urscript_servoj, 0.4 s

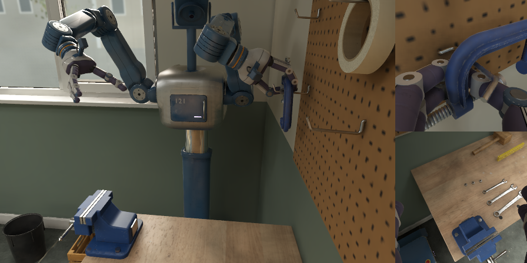R joints 172 23 96 32 -56 6, 576 -184 456, 38 70 -61, 88 -48 0, 126, tips 0 -75 146, 12 74 147, -12 74 147. L joints 151 -13 72 -49 -96 89, 562 332 477, -14 88 -46, -23 -48 -85, 0, tips 0 6 143, 12 -2 144, -12 -2 144. Torso joints 788. Camera 1292 179 597, -94 -12 -33, -12 99 0
servoj([2.9961, 0.3993, 1.6834, 0.5513, -0.9777, 0.1113]) # right
rq_move(0) # right
set_thumb([0.000, -0.075, 0.146]) # right
set_index([0.012, 0.074, 0.147]) # right
set_middle([-0.012, 0.074, 0.147]) # right
servoj([2.6280, -0.2214, 1.2485, -0.8614, -1.6743, 1.5585]) # left
rq_move(255) # left
set_thumb([0.000, 0.006, 0.143]) # left
set_index([0.012, -0.002, 0.144]) # left
set_middle([-0.012, -0.002, 0.144]) # left
set_torso([0.788])

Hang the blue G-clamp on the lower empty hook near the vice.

servoj([2.9970, 0.4014, 1.6845, 0.5497, -0.9771, 0.1113]) # right
servoj([2.6103, -0.2384, 1.2412, -0.8768, -1.6864, 1.5759]) # left
rq_move(227) # left
set_thumb([0.000, 0.018, 0.144]) # left
set_index([0.012, -0.015, 0.145]) # left
set_middle([-0.012, -0.015, 0.145]) # left
